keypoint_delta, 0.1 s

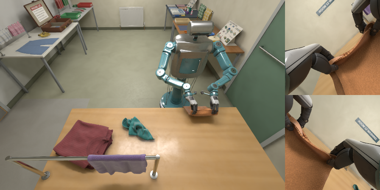R 419 882 646, 6 82 -57, 9 -58 -81, 3, tips 17 37 124, 22 55 125, 5 55 124. L 581 882 648, -6 82 -57, 8 57 82, 3, tips 16 -37 124, 21 -54 125, 5 -55 124. Base. Camera 1793, 0 72 70, 100 1 0

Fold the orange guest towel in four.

R499502486500500498499505506t500518493i498489496m500496498 L500502486500499498501504505t501481492i499512495m500504498 B500500500
